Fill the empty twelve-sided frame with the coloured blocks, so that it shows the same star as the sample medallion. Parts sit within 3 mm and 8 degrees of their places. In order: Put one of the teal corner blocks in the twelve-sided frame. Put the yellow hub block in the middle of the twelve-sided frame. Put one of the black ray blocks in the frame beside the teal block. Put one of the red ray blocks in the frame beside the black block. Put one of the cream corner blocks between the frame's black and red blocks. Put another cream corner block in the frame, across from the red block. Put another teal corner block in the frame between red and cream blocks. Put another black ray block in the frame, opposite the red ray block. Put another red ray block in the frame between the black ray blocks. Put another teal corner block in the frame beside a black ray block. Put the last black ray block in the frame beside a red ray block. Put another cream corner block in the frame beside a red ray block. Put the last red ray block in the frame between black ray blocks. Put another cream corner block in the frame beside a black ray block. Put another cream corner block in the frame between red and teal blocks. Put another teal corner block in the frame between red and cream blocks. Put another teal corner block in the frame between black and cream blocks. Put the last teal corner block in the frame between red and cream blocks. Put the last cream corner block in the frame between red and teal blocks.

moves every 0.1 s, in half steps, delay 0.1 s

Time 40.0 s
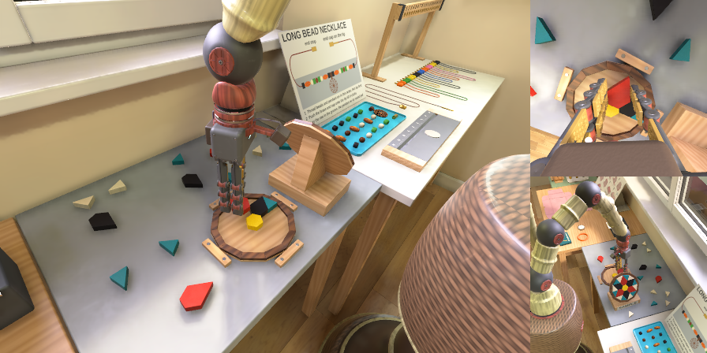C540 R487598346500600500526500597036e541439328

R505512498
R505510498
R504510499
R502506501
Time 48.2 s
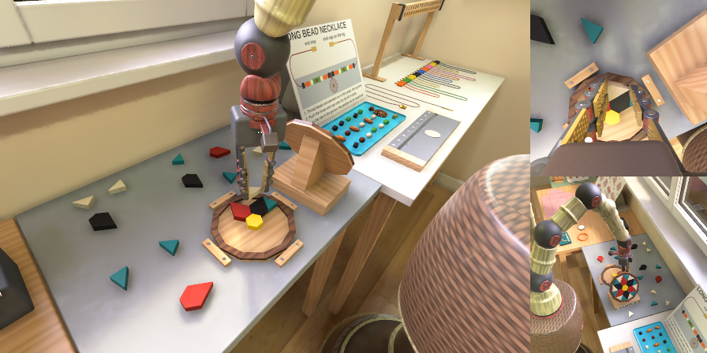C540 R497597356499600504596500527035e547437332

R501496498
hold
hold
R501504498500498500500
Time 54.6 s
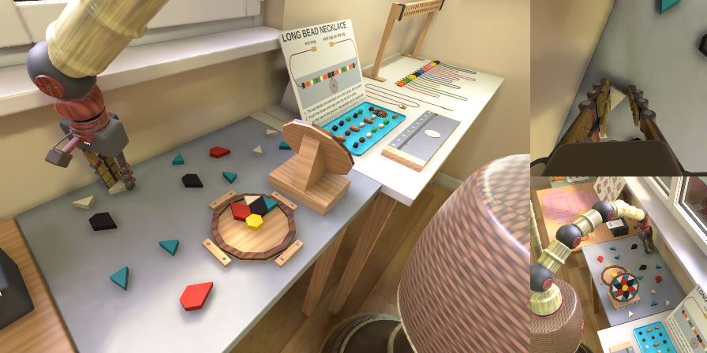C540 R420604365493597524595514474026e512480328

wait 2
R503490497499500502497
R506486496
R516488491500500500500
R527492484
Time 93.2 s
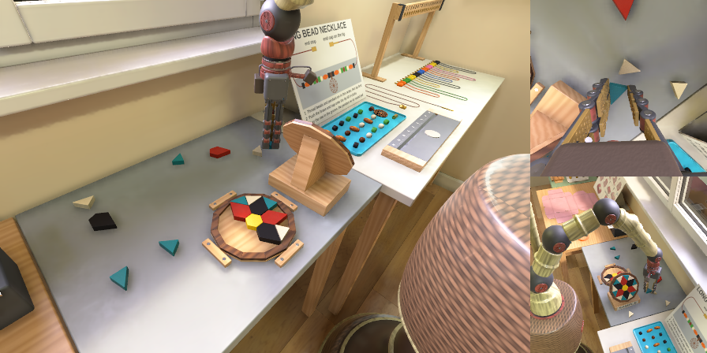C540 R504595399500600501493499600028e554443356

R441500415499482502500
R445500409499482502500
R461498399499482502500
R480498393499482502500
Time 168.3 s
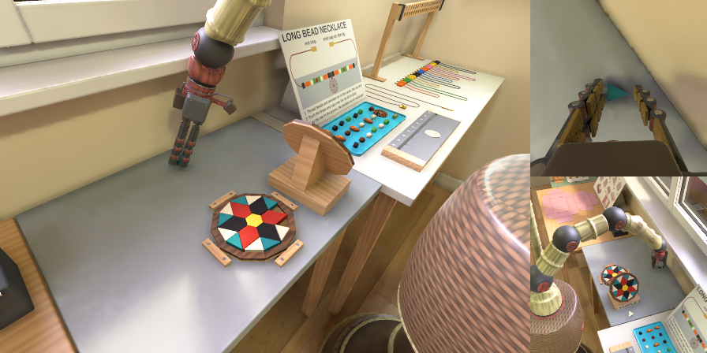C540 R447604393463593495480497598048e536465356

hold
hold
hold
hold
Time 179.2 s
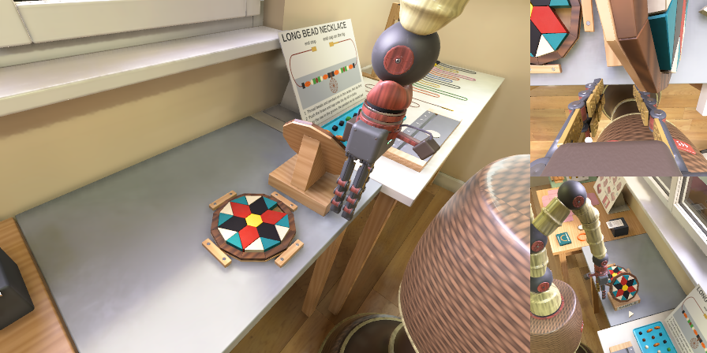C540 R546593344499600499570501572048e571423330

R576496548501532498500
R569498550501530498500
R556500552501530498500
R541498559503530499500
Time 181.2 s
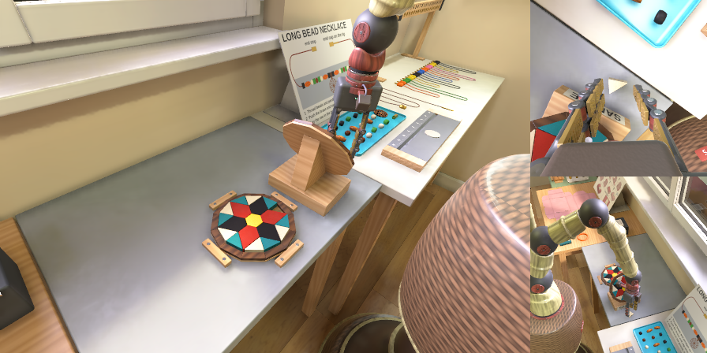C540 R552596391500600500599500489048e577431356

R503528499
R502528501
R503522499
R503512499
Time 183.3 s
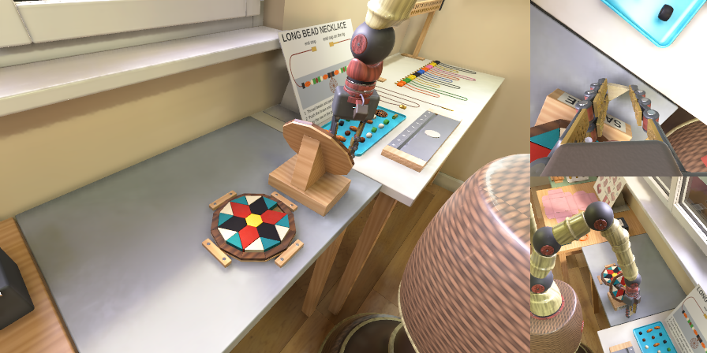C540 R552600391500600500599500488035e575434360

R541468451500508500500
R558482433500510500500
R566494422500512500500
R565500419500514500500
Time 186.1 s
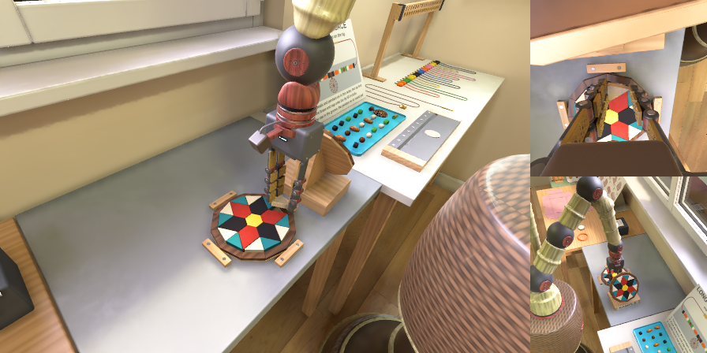C540 R512596347500600500572500430035e545429333

hold
R503506499500498500500
R501514498
R497516497
R492510497
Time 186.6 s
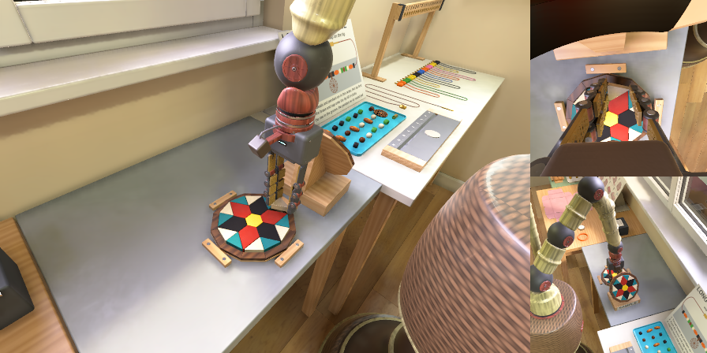C540 R511599347500600500572500431035e544430334

R497506497
R503504497
hold
R503498499
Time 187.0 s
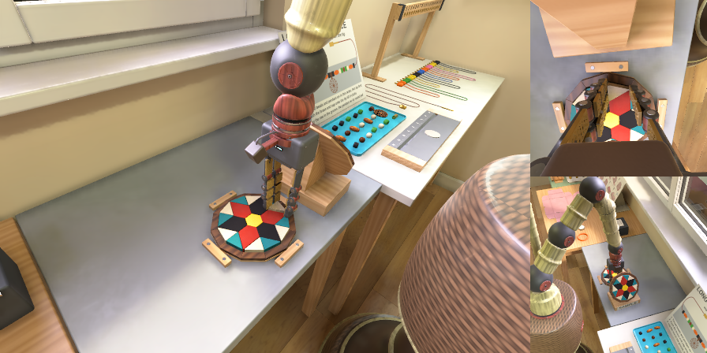C540 R511601347500600500572500431035e542432334

hold
hold
R503496499500500500505
hold
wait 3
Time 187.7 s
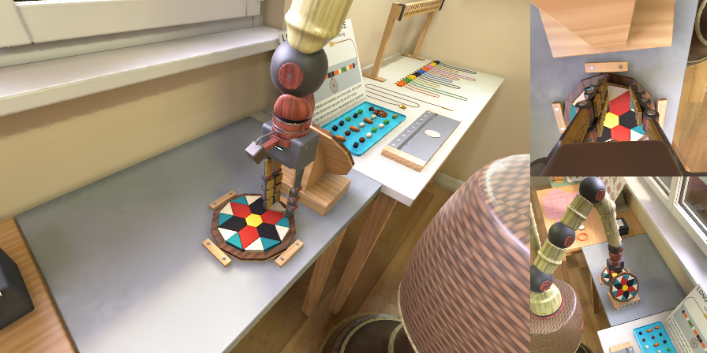C540 R511601347500600500572500431037e542432334

hold
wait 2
R502486501500500500540
R502472501500500500540
R501452498500500500540
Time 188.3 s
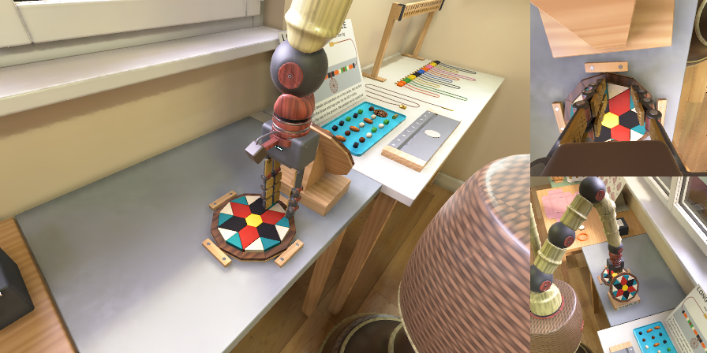C540 R510600347500600500572500431040e542432334

R501436496500500500540
R497412497500500500540
R491400497500500500540
R474418491500500500540
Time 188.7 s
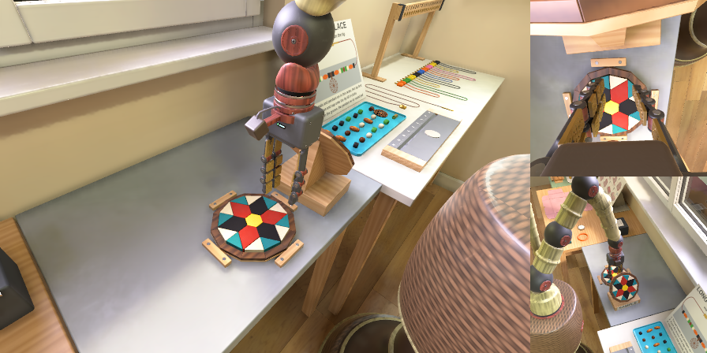C540 R510587347500600500572500431048e552423330

R459448483500500500540
R459478485500500500535
R470496489
R487500493498500499500
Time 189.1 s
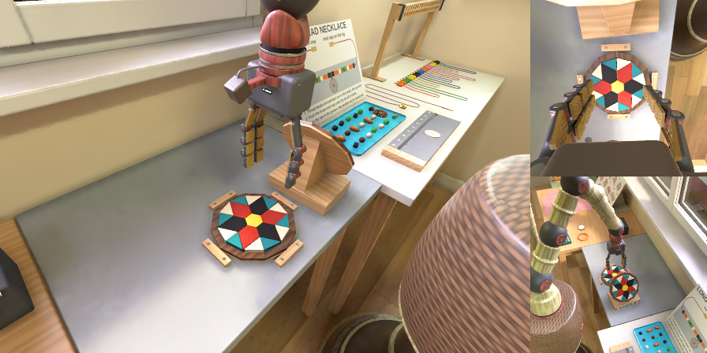C540 R503575344499600501572501431083e557418325

hold
hold
R503496499
hold
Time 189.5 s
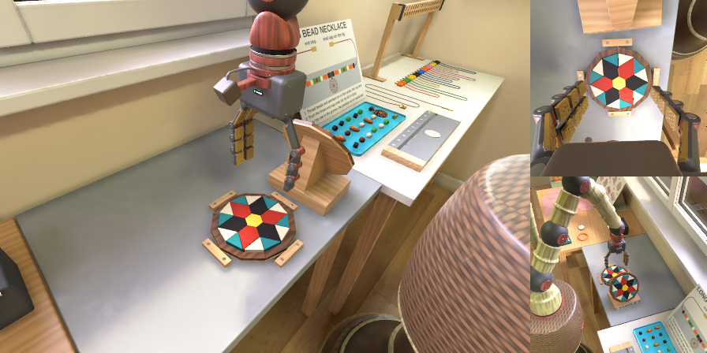C540 R501575343500600500572500431100e556418325

hold
hold
hold
hold
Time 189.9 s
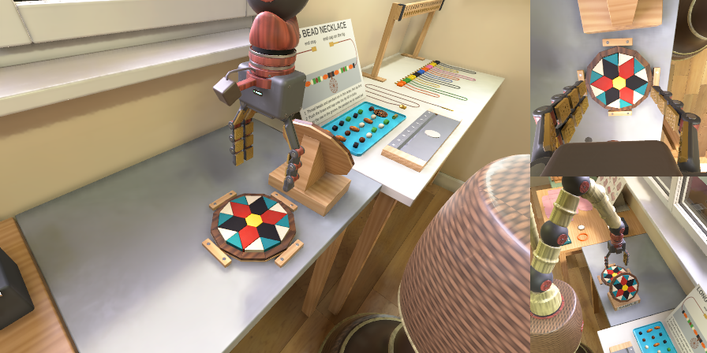C540 R501576343500600500572500431100e556418325

hold
hold
hold
hold
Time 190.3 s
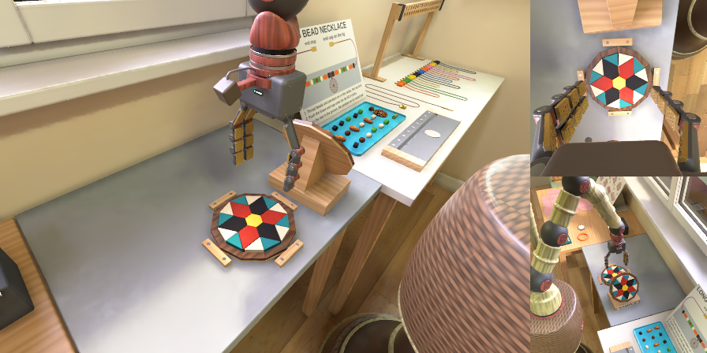C540 R501576343500600500572500431100e556418325

hold
hold
hold
hold
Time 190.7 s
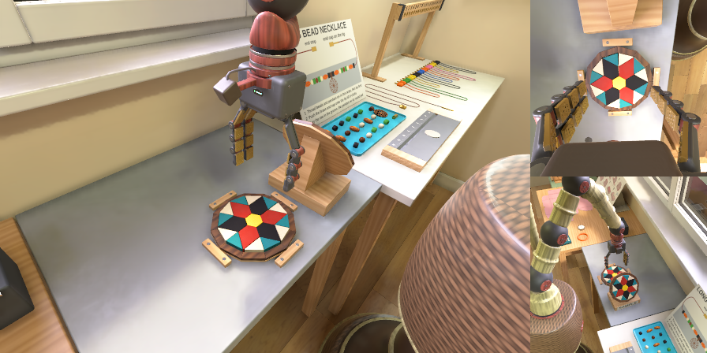C540 R501576343500600500572500431100e556418325

done
